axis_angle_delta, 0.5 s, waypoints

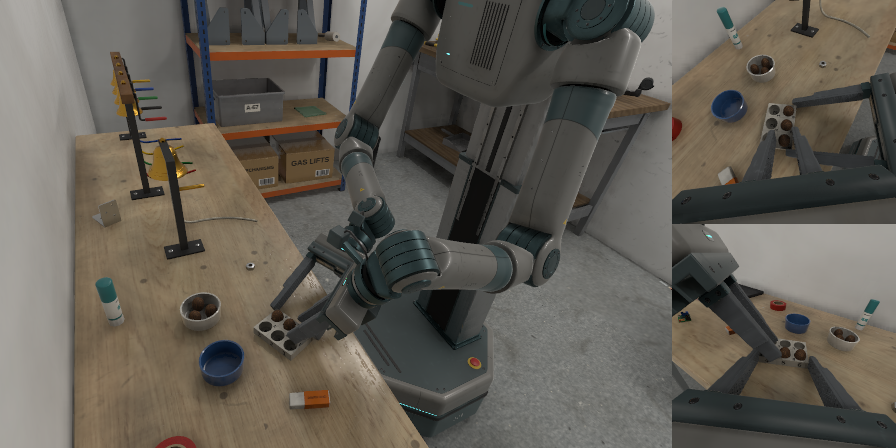R 640 251 19, 82 39 -42, 43 -90 0, 89. L 647 285 33, 37 -44 -82, -76 -65 0, 30. Camera 851 703 584, -42 -70 -57, -88 46 9

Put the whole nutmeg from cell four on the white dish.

right position: 0.0 -0.1 -0.2; rotation: -0.25 0.97 -0.06 0.3; gripper: 7.9
left position: 0.1 -0.1 1.8; gripper: 1.3
